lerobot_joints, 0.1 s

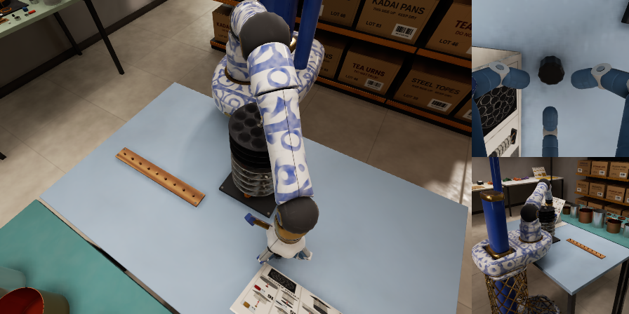R joints -35 63 8 67 -9 52 -111, 516 366 833, -1 -2 -100, -91 42 0, 48, tips 0 -32 132, 27 16 133, -28 16 133. Torso joints 582. Base. Camera 721 378 1515, -48 -32 -82, -52 85 -3
{"j1.pos": -34.7, "j2.pos": 63.2, "j3.pos": 7.8, "j4.pos": 66.7, "j5.pos": -9.3, "j6.pos": 51.7, "j7.pos": -111.4, "grip.pos": 34, "thumb_x.pos": 0.0, "thumb_y.pos": -31.8, "thumb_z.pos": 132.4, "index_x.pos": 27.4, "index_y.pos": 16.1, "index_z.pos": 132.9, "middle_x.pos": -27.8, "middle_y.pos": 15.8, "middle_z.pos": 132.9, "t1.pos": 582.0, "forward.pos": 0.0, "left.pos": 0.0, "turn_left.pos": 0.0}

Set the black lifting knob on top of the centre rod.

{"j1.pos": -34.8, "j2.pos": 64.3, "j3.pos": 7.5, "j4.pos": 66.8, "j5.pos": -9.0, "j6.pos": 50.1, "j7.pos": -111.5, "grip.pos": 34, "thumb_x.pos": 0.0, "thumb_y.pos": -31.7, "thumb_z.pos": 132.4, "index_x.pos": 27.0, "index_y.pos": 15.8, "index_z.pos": 132.7, "middle_x.pos": -27.6, "middle_y.pos": 15.6, "middle_z.pos": 132.8, "t1.pos": 581.4, "forward.pos": 0.0, "left.pos": -0.2, "turn_left.pos": 0.0}
